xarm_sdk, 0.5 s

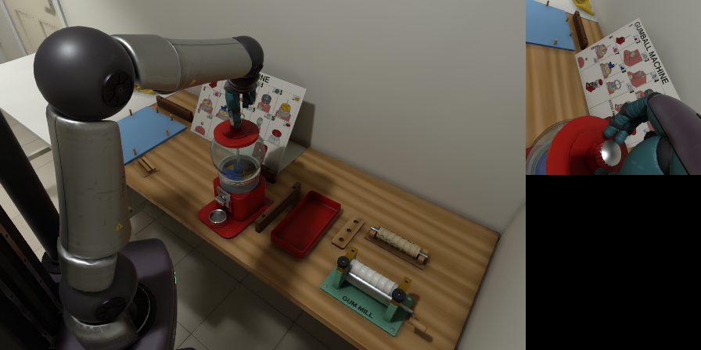R 333 412 322, 0 -1 -100, 2 100 -1, 34, tips 14 22 124, 23 72 126, 6 71 125, -10 40 66, -21 39 60. Base. Camera 264 -356 823, 13 73 -67, 98 -18 0
arm.set_servo_cartesian([332.9, 412.4, 322.0, -179.4, 0.2, 179.0])
arm.set_gripper_position(305)
arm.move_thumb(14.4, 22.0, 124.0)
arm.move_index(23.4, 71.6, 125.5)
arm.move_middle(6.2, 71.2, 125.3)
arm.move_ring(-9.7, 40.2, 66.1)
arm.move_little(-21.4, 38.9, 59.5)
base.move(0.0, 0.0, 0.0)

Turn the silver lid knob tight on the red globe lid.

arm.set_servo_cartesian([334.2, 412.7, 321.8, -180.0, 0.2, 228.1])
arm.set_gripper_position(258)
arm.move_thumb(15.4, 26.0, 124.0)
arm.move_index(23.4, 66.6, 125.5)
arm.move_middle(6.2, 66.2, 125.3)
arm.move_little(-20.7, 39.0, 59.1)
base.move(0.0, 0.1, 0.0)
